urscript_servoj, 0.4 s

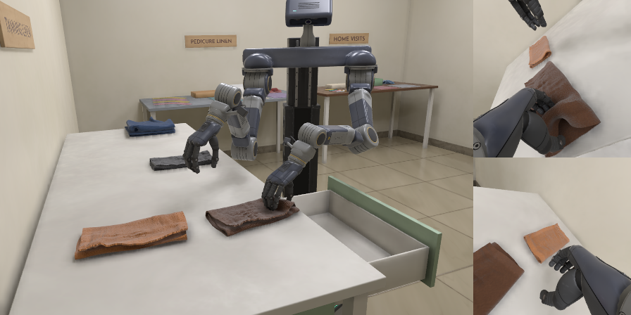R joints 16 45 -2 90 -18 -102 24, 553 -387 952, 0 0 -100, 67 -74 0, 50, tips 15 14 124, 21 79 126, 4 79 125, -12 79 122, -28 82 110. L joints -14 54 -39 54 42 -64 -18, 553 -159 828, 0 0 -100, -47 88 0, 59, tips 15 -10 124, 21 -84 126, 4 -84 125, -12 -84 122, -27 -86 110. Torso joints 539. Base. Camera 1637 -246 1301, -96 -4 -28, -3 100 -3
servoj([0.2859, 0.7864, -0.0356, 1.5753, -0.3171, -1.7867, 0.4188]) # right
rq_move(123) # right
set_thumb([0.015, 0.014, 0.124]) # right
set_index([0.021, 0.079, 0.126]) # right
set_middle([0.004, 0.079, 0.125]) # right
set_ring([-0.012, 0.079, 0.122]) # right
set_little([-0.028, 0.082, 0.110]) # right
servoj([-0.2506, 0.9415, -0.6738, 0.9414, 0.7266, -1.1147, -0.3192]) # left
rq_move(98) # left
set_thumb([0.015, -0.010, 0.124]) # left
set_index([0.021, -0.084, 0.126]) # left
set_middle([0.004, -0.084, 0.125]) # left
set_ring([-0.012, -0.084, 0.122]) # left
set_little([-0.027, -0.086, 0.110]) # left
set_torso([0.539])
set_base([0.000, 0.000, 0.0000])

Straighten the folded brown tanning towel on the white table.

rq_move(122) # right
set_index([0.021, 0.080, 0.126]) # right
set_little([-0.028, 0.082, 0.109]) # right
servoj([-0.2435, 0.9349, -0.6747, 0.9543, 0.7249, -1.1214, -0.3183]) # left
set_index([0.021, -0.083, 0.126]) # left
set_base([0.000, 0.000, 0.0003])
